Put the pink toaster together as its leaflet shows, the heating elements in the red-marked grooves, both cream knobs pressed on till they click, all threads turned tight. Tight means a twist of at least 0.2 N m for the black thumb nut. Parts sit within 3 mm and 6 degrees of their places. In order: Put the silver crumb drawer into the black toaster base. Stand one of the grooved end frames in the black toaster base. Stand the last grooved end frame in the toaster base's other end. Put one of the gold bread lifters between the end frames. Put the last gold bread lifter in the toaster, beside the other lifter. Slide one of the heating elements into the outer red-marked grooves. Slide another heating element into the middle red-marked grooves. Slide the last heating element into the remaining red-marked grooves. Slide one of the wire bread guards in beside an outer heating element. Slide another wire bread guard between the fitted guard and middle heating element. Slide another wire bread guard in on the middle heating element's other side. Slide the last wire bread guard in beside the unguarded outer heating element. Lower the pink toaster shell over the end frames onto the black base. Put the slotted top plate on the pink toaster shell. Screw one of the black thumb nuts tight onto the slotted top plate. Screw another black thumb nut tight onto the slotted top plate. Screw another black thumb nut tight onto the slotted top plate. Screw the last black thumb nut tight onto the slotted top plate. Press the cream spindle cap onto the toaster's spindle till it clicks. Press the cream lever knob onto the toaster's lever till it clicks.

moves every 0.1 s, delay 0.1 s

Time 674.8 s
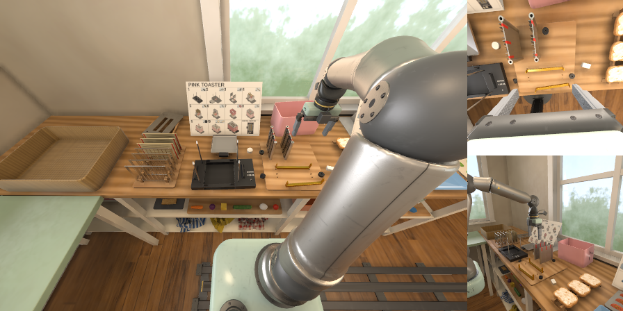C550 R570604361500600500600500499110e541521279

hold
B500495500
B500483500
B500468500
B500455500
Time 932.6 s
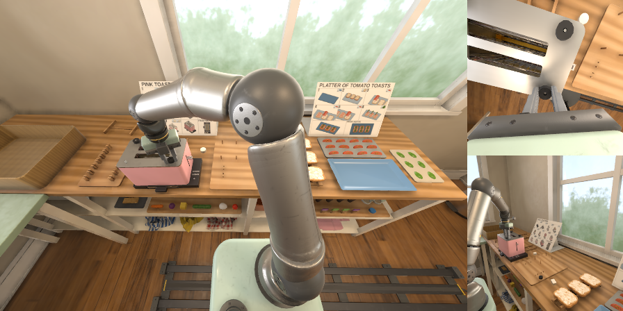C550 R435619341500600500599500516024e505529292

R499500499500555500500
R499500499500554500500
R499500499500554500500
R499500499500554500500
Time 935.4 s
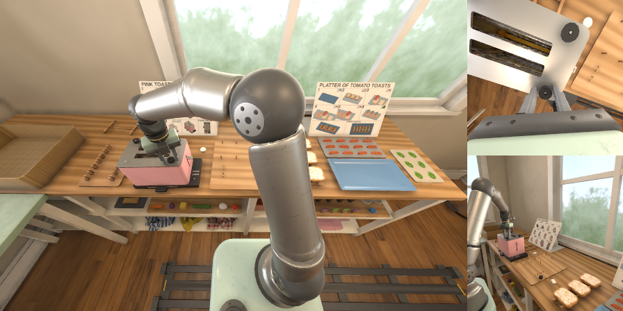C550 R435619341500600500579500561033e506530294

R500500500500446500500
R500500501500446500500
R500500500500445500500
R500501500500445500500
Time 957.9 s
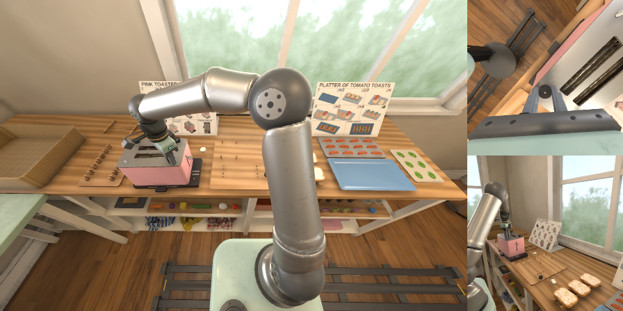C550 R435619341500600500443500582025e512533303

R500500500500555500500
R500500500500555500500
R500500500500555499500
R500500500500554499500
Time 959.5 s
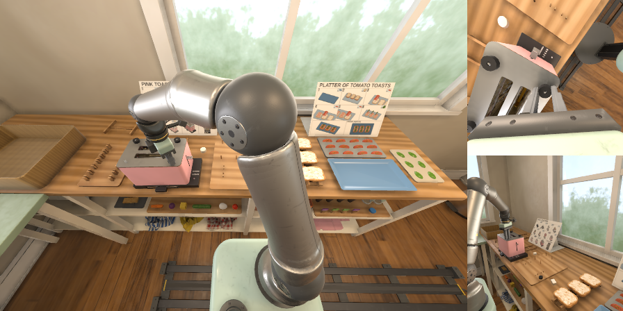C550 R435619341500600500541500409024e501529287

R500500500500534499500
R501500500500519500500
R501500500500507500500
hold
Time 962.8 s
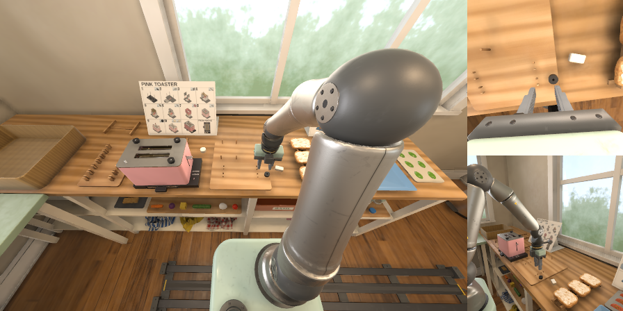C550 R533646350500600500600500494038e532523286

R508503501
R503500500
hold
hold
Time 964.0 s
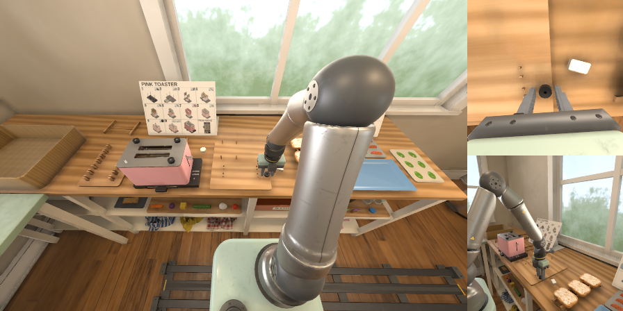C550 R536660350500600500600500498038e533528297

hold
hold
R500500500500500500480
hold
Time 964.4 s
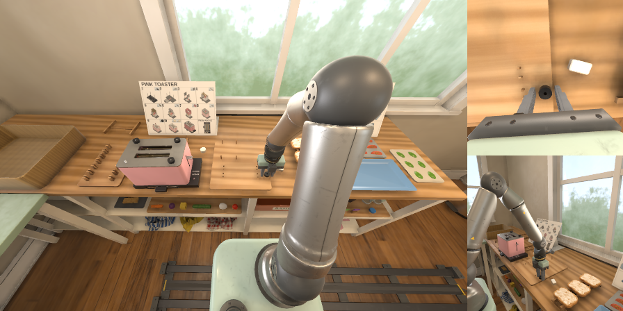C550 R536660350500600500600500498025e533528298

R500501500
hold
hold
R500501500500500500490
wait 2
R500494500
R499485500500499500500
R492476499500494500500
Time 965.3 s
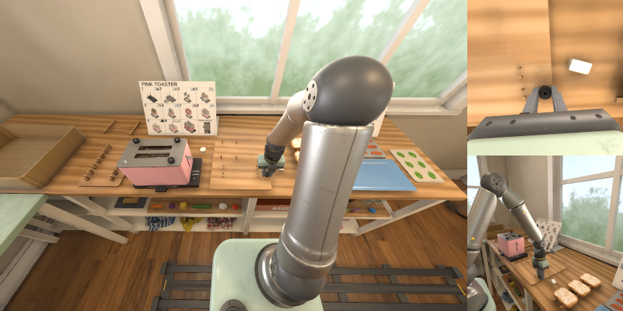C550 R536659350500600500600500498025e533527295

R484471499500487500500
R472469498500478500500
R463470497500471500500
R458472496499467500500
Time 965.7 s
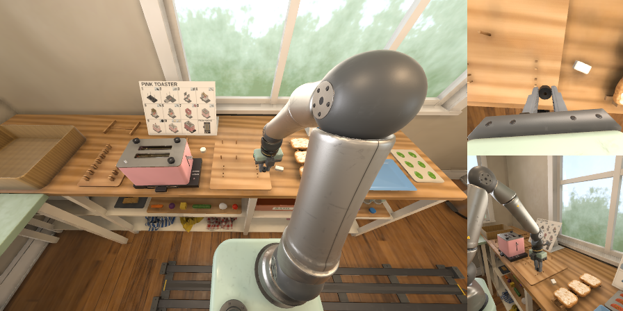C550 R527646349500600500597499524025e531522284

R456473496499465500500
R455474497500464500500
R455475497500464500500
R456477497499465501500
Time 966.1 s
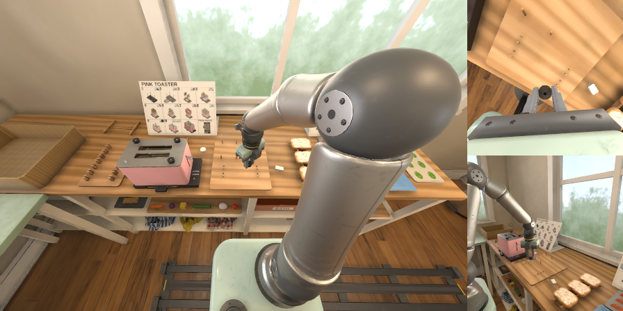C550 R507634348501600501571499571025e528520278

R455478497499465501500
R455479496500465500500
R456481496500465500500
R456483496500464500500
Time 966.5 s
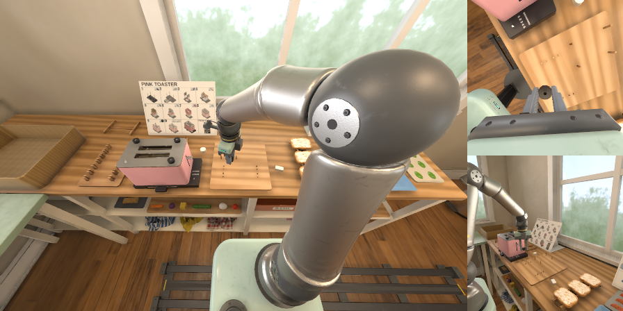C550 R487624346501600500524500597025e525521278

R455484497500465501500
R455485497500465501500
R455487497500464500500
R456489496500465500500
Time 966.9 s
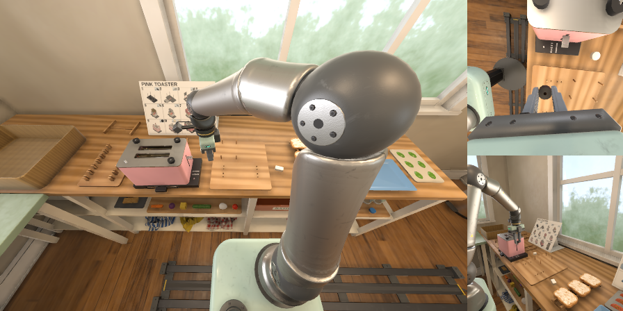C550 R468617345501600500469500595025e521522283

R456489496499465500500
R456490496500465500500
R455493497500465501500
R455494496500465501500
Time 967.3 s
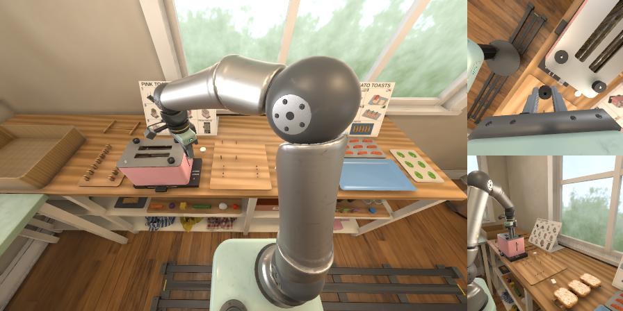C550 R448612344501600500424501565025e514527292

R456496497500465500500
R456497496500464500500
R455498497500464501500
R455500497500465501500
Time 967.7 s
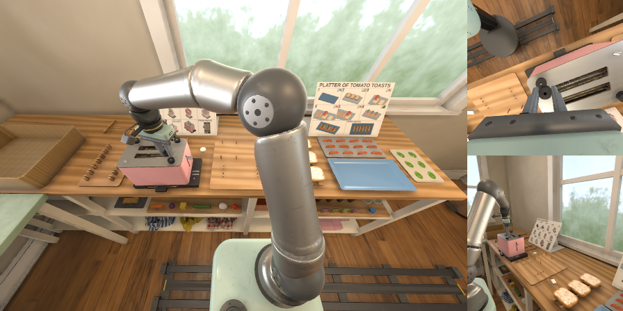C550 R428611342501600500401501516025e505535302

R456502496500465500500
R456503496500465500500
R456504496500465500500
R459506497500468500500
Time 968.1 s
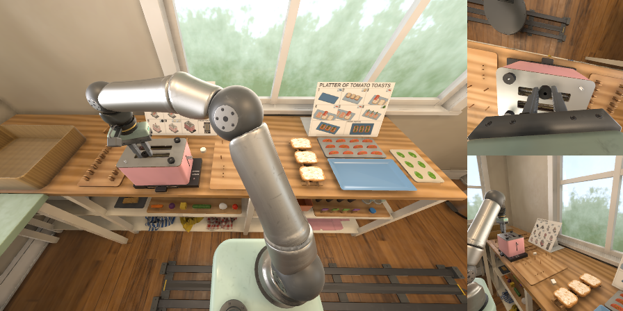C550 R408611341501600500407501463025e490547310

R465506497500472501500
R472505497500477501500
R478504498500482500500
R485503499500488500500
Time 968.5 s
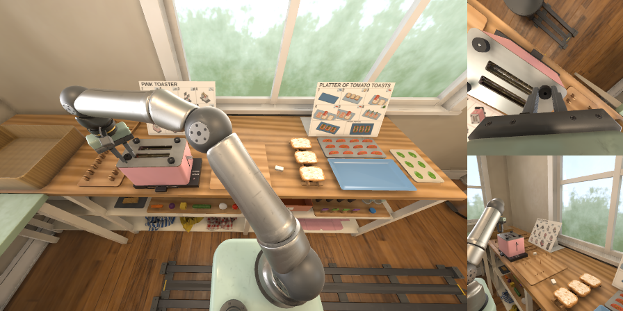C550 R394613340501600500429500429025e478558311

R491502500500493501500
R496501500
hold
hold
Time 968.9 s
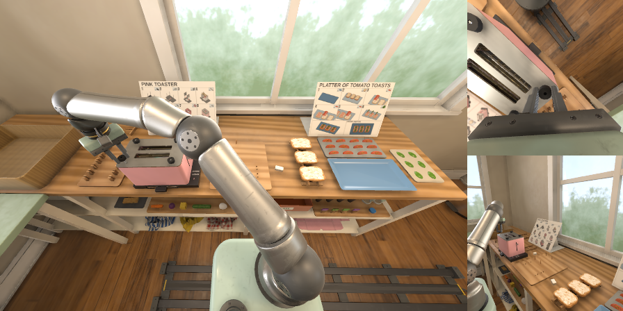C550 R390614340500600500436500423025e476560311

hold
R501502501
R501505501
R501507501501500500500
R501508501
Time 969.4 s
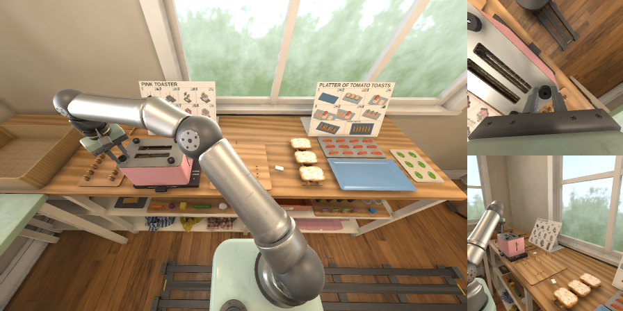C550 R391616340500600500436500423025e476560311

R500507500
R500507500
hold
hold
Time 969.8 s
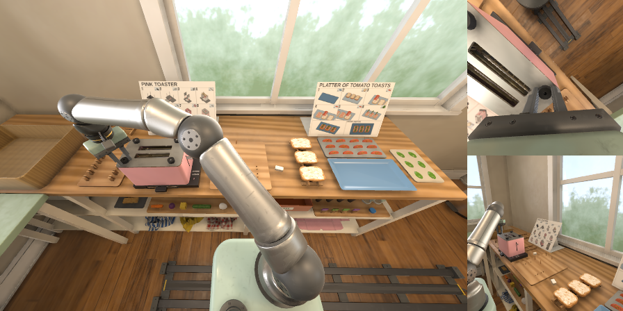C550 R391619341500600501436500423025e477560312

R500502500500514500500
R500502500500531500500
R500502500500543500500
R500502500500551500500
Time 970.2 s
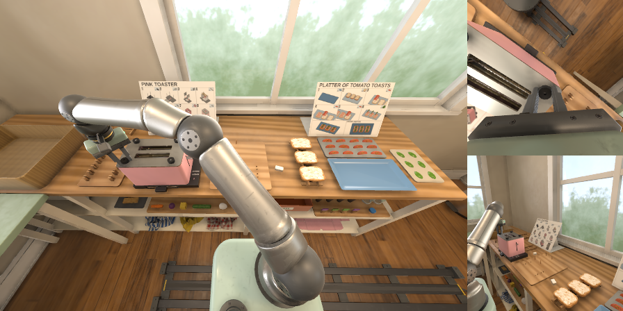C550 R391619341500600501416500446025e476559310

R500502500500555500500
R500502500500555500500
R500502500500555500500
R500501500500555500500
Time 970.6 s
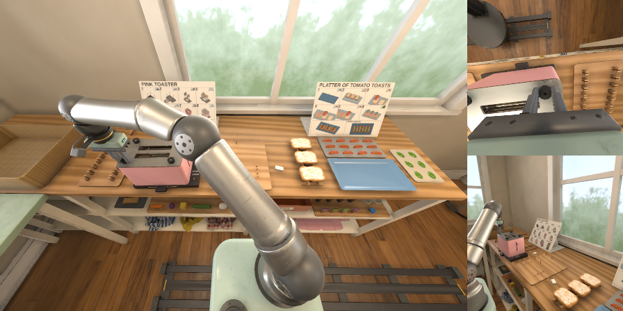C550 R391619341500600501403500525024e475557306

R500501500500555500500
R500501500500555500500
R500501500500555500500
R500501500500555500500
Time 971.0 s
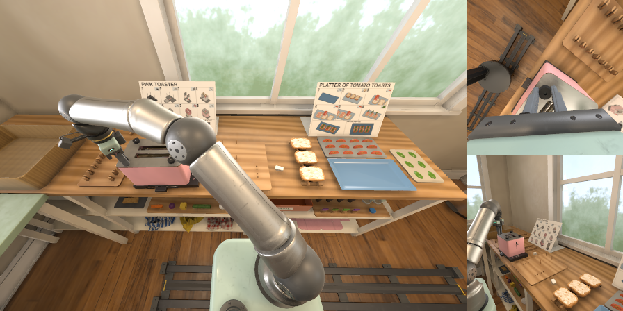C550 R391619341500600500453500589024e473555303

R500501500500555500500
R500501500500554500500
R500501500501554500500
R500501500501554500500
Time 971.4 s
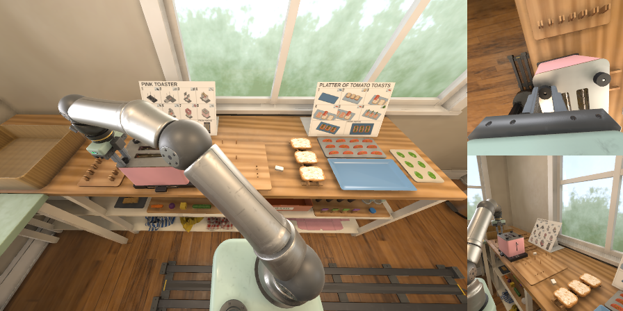C550 R391619341500600500534500594024e471555299

R500501500501555500500
R500501500501555500500
R500501500501555500500
R500501500501554500500
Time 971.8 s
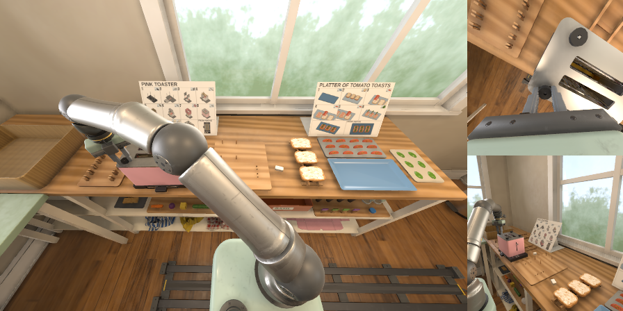C550 R391619341500600500593500537024e469554296

R500501500501554500500
R500501500500555500500
R500501500500555500500
R500501500500554500500
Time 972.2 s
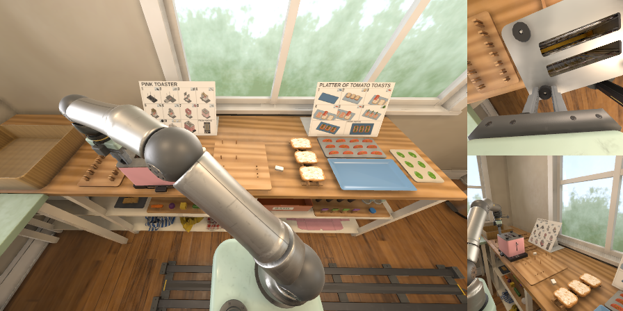C550 R391619341500600500590500456024e467553292

R500501500500554500500
R500501500500555500500
R500501500500555500500
R500501500500553500500
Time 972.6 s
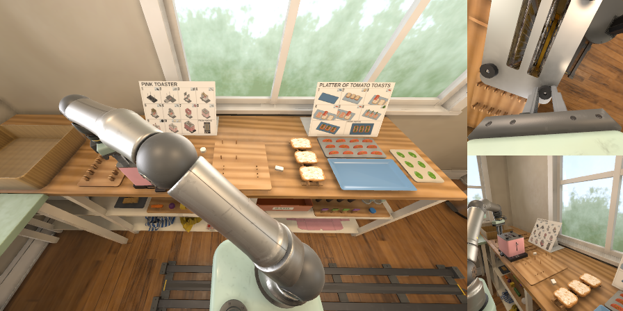C550 R391619341500600500528500404024e465554289

R500501500501546500500
R500501500500537499500
R500501500500521500500
hold
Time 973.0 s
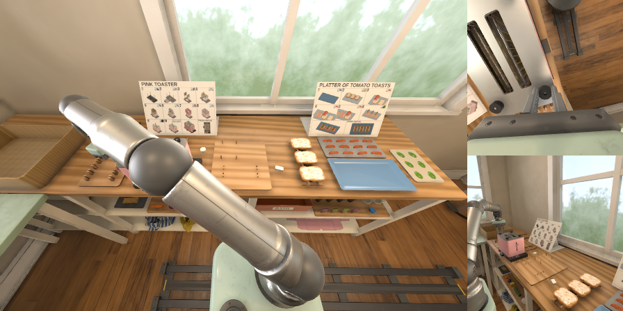C550 R391619341500600500466500406024e463554287

hold
R500501500500488500510
R500501500500475499509
R500501501500461500500
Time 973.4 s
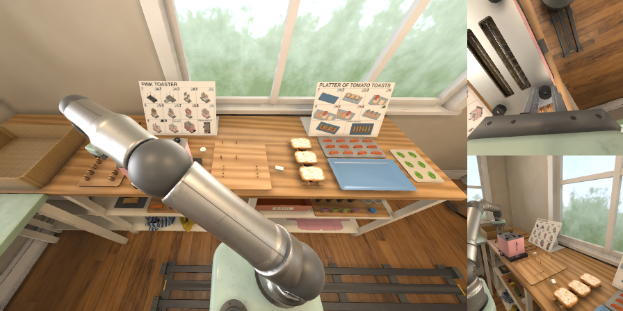C550 R391619340500600500475500403034e464555288

R500499500500450500500
R500499500500446500500
R499500500500446500500
R500500501500446500500
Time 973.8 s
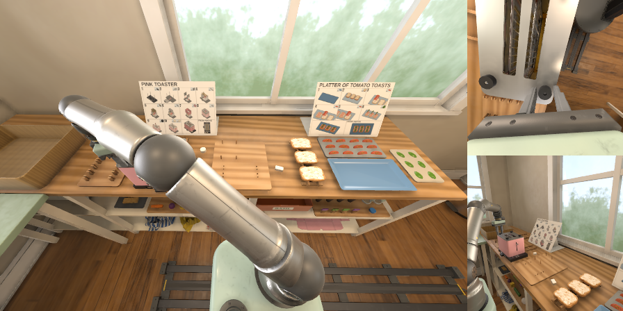C550 R391619340501600500548500412033e466554291

R500499500500445500500
R500500500500445500500
R500500500499446500500
R500500500499446500500
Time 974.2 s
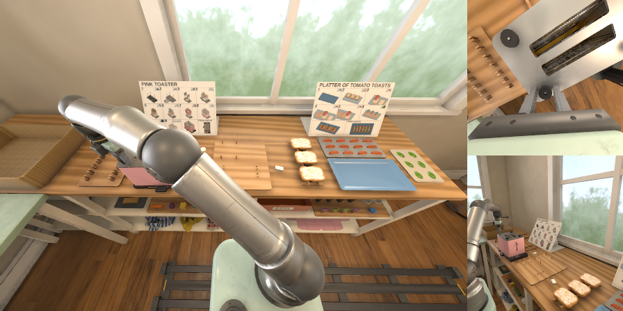C550 R391619341500600501597500476033e468554294

R500501500500445500500
R500500499500445500500
R500500500500446499500
R500500501500446499500
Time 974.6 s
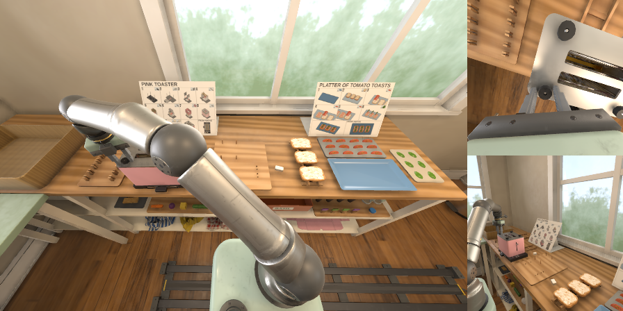C550 R391619340500600500583500556033e470554297

R500500500500446500500
R501500500500446500500
R500500500500445500500
R500500500499445500500
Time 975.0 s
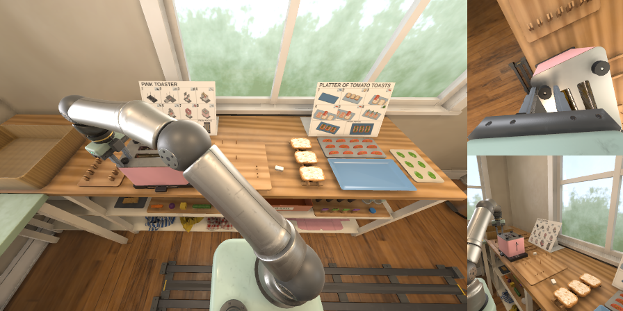C550 R391619341500600501514499599033e472555301

R500500500500445499500
R500500500500446500500
R500500499499446500500e505504511
R501500501500446500500
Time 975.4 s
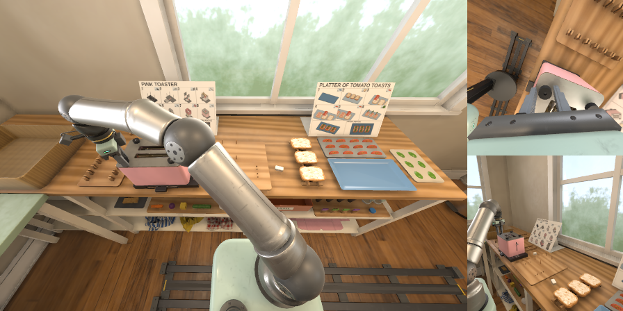C550 R391619341500600500436500577033e474556305

R500500500500445500500
R499500499500445500500
R500501501500448500500
R500500500500457500500
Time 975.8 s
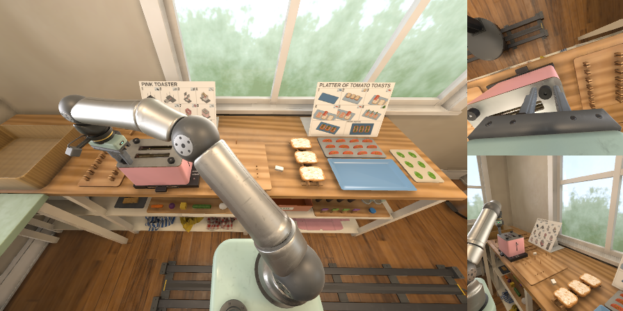C550 R391619341500600500400500504033e475558309

R500500500500469500500
R500500500500484500500
hold
hold
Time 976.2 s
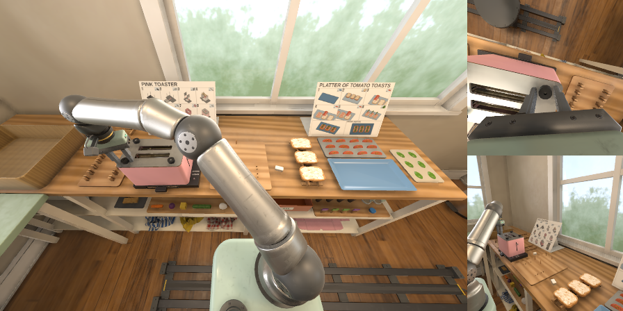C550 R391619341500600500406500466033e476559310

R500500500500500500500
hold
R500500500500502500485
R500500500500512500500
R500500500500524500500
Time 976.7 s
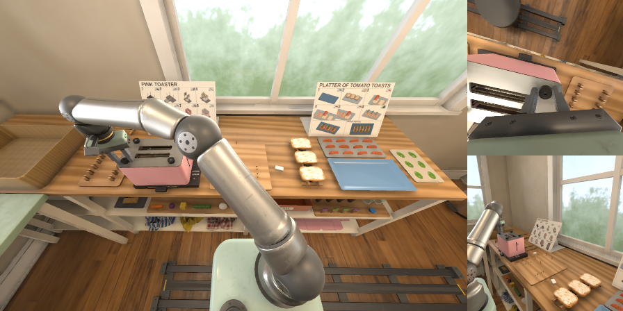C550 R391619341500600500405500469025e476558309

R500500500500538500500
R500500500500549500500
R500500500500554500490
R500500500500555500500
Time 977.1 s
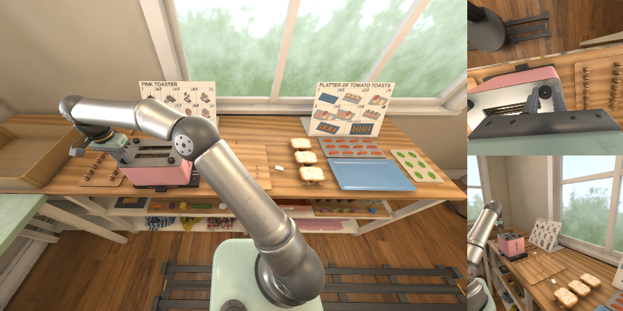C550 R391619341500600500405500531025e474557306

R500500500501554500500
R500500500501554500500
R500500500500555500500
R500500500500555500500
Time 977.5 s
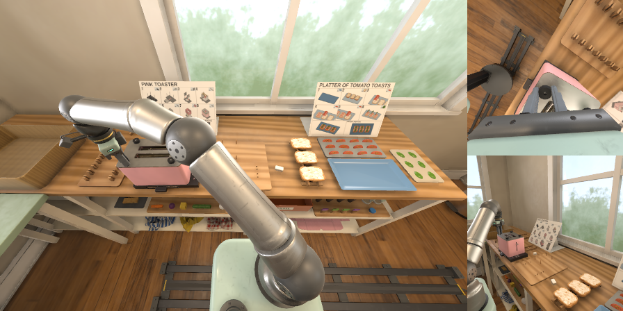C550 R391619341500600500459500591024e473555303

R500500500501555500500
R500500500501554500500
R500500500500554500500
R500500500500554500500
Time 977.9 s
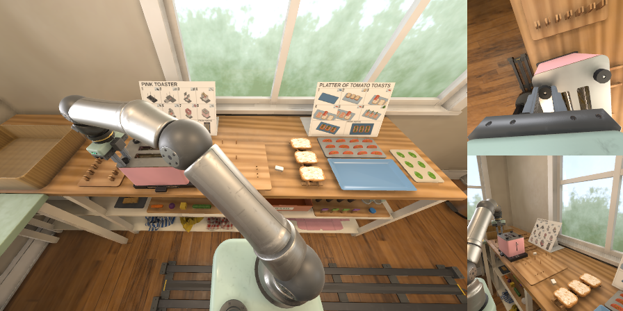C550 R391619340500600500540500592024e471554299

R500500500501555500500
R500500500501555500500
R500500500500555500500
R500500501500554500500
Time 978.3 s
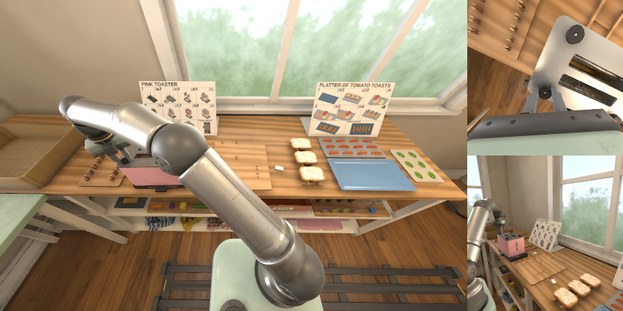C550 R391619340500600500595500532024e469554295

R500500501500554500500
R500500500500555500500
R500500500500555500500
R500500500501554500500
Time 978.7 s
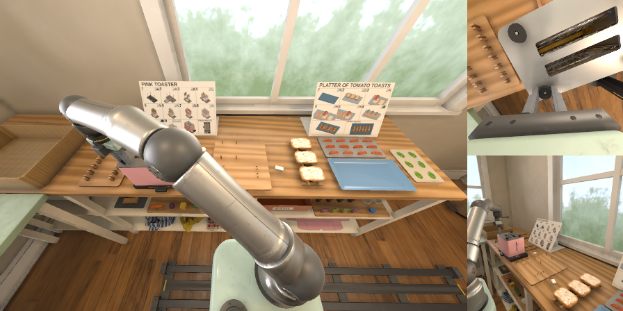C550 R391619340500600500587500451024e467554292

R500500501501554500500
R500500500500555500500
R500500500500555500500
R500500500501552500500
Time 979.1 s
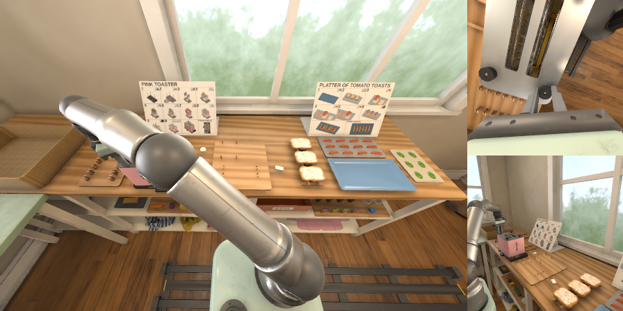C550 R391619340500600500522500402024e465554289

R500500500501543500500
R500500500500531500500
R500499500500516500500
hold
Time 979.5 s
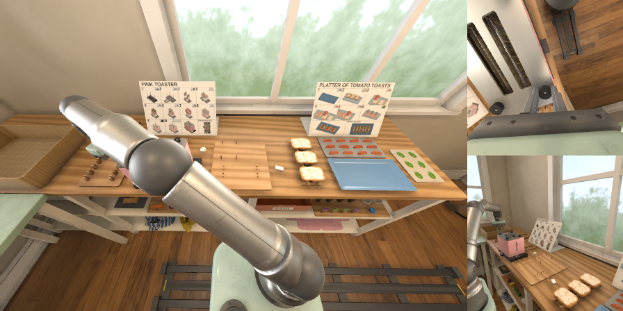C550 R391619341500600500465500406024e463555287

hold
hold
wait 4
R500499500501490500510
R500499500501477500509
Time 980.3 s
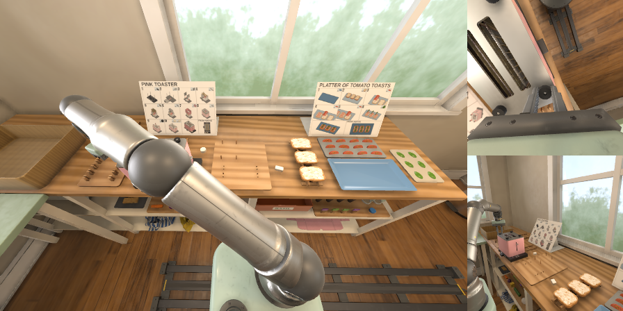C550 R391619340500600500470500405030e464554287

R500499500500462499500
R500500501500451499500
R501500501500447500500
R501499500500446500500
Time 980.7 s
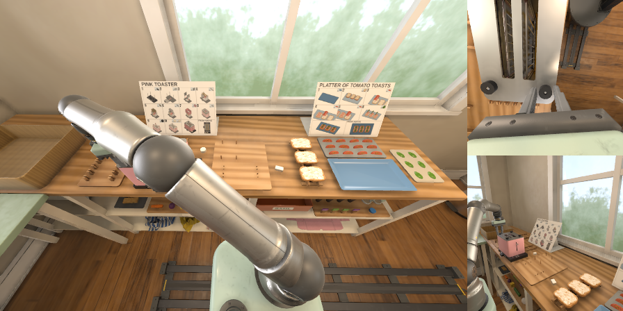C550 R391619341500600501537500407033e465554290

R500500500500445500500
R499501500499445500500
R500501500499446499500
R500501500500446499500
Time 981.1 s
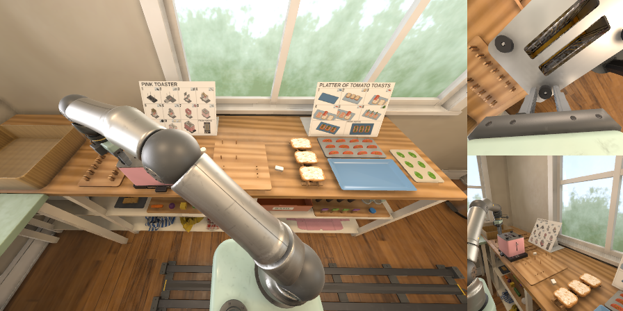C550 R391619341500600500594500465033e467554293

R500500499500445500500
R500499500499445500500
R500500500499446500500
R500501500500446500500
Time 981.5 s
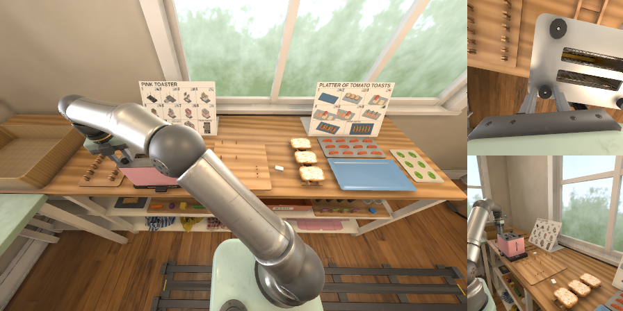C550 R391619341500600500589500546033e470554297

R500499500500446500500
R500500500500446500500
R500501500500445500500
R501500500500445500500
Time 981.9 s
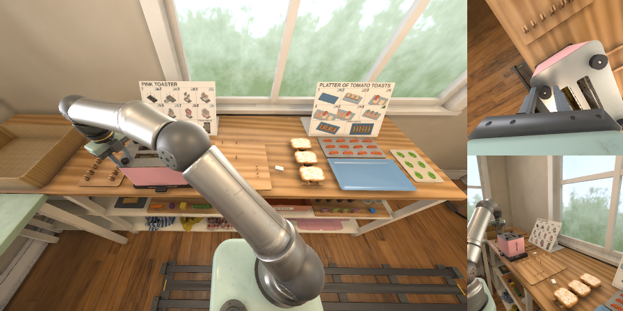C550 R391619340500600500525500597033e472554300

R500500500500446499500
R500500500500446499500
R500500500500446500500
R500500500499445500500
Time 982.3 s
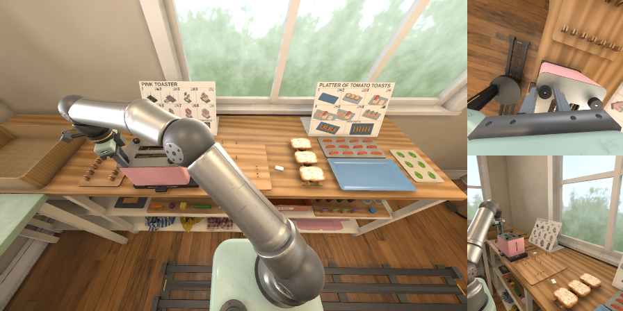C550 R391619341500600501446500584033e473556303

R500500500499445500500e505505511
R500500500500446500500
R500500500500446500500
R499500499500448500500
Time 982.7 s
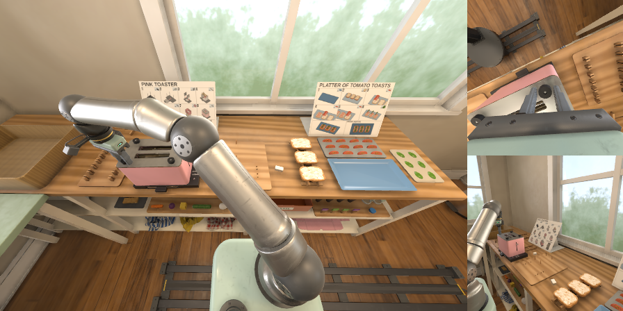C550 R391619341500600500401500516033e475558308

R500500501500458500500
R501500500500471500500
R500500500500485500500
R500500500500495500500
